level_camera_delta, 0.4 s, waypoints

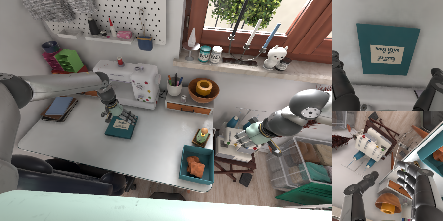R 367 559 274, 10 96 28, -89 21 -41, 42, tips 0 -31 145, 23 29 147, 0 29 146, -23 29 147. L -289 699 459, -1 100 0, -98 -1 18, 126, tips 0 102 125, 23 -103 129, 0 -101 130, -23 -102 129. Base. Head 3 53. Camera 777, 0 80 60, 100 0 0

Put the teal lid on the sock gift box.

R500500500500500500500t500500500i500500500m500499500r500500500 L500520500t500501500i500501500m500499499r500499499 B500500500
